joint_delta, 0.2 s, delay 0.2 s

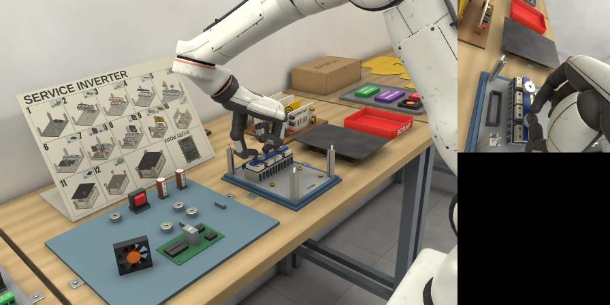R joints 2 26 93 -65 101 98, 576 -151 61, -2 -3 -100, -50 -87 3, 5, tips 16 45 155, 26 82 157, 9 62 90, -14 58 81, -31 59 73. Torso joints 445. Base. Camera 9 607 512, 60 -68 -42, -77 -63 -7

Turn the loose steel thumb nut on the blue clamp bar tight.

R523576385504672552495t514527486i505474484m500502499r499503498l501500500 B500500500
